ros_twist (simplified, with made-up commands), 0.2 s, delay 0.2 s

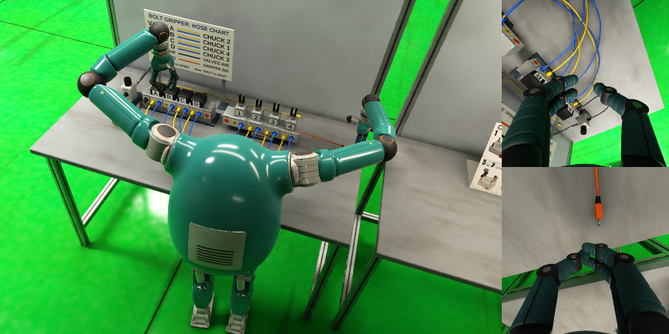R 499 -504 72, -2 -5 -100, 92 -39 0, 0, tips 0 -2 144, 12 3 145, -12 3 146. L 380 335 313, 0 -1 -100, -71 70 -1, 22, tips 0 21 145, 12 -19 147, -12 -19 147. Base. Camera -901 -123 1293, 69 4 -73, 15 -99 8

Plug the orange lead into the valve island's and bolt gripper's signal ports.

right_twist: {linear: {x: 0.018, y: 0.018, z: 0.035}, angular: {x: 0.00, y: 0.00, z: 0.00}}
right_gripper: {position: 0.023}
right_thumb: {thumb_x: 0.000, thumb_y: -0.017, thumb_z: 0.004}
right_index: {index_x: 0.000, index_y: 0.013, index_z: 0.004}
right_middle: {middle_x: 0.000, middle_y: 0.009, middle_z: 0.003}
left_twist: {linear: {x: 0.000, y: 0.000, z: 0.000}, angular: {x: 0.00, y: 0.00, z: 0.00}}
left_gripper: {position: 0.023}
left_thumb: {thumb_x: 0.000, thumb_y: 0.000, thumb_z: 0.000}
left_index: {index_x: 0.000, index_y: 0.000, index_z: 0.000}
left_middle: {middle_x: 0.000, middle_y: 0.000, middle_z: 0.000}
cmd_vel: {linear: {x: 0.000, y: 0.000}, angular: {z: 0.00}}
